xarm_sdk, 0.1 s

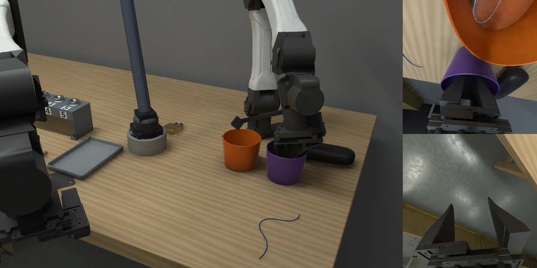R 394 -294 919, 1 3 -100, 1 100 3, 75. L 267 236 837, 20 17 -97, -66 75 -1, 16. Camera 914 -289 1333, -80 39 -46, 43 90 0
right.set_servo_cartesian([393.9, -294.4, 918.6, 178.4, 0.4, 179.3])
right.set_gripper_position(850)
left.set_servo_cartesian([266.7, 236.3, 836.6, -179.3, 15.2, -138.2])
left.set_gripper_position(181)

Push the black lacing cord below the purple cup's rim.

right.set_servo_cartesian([393.9, -294.3, 918.7, 178.4, 0.4, 179.4])
left.set_gripper_position(206)
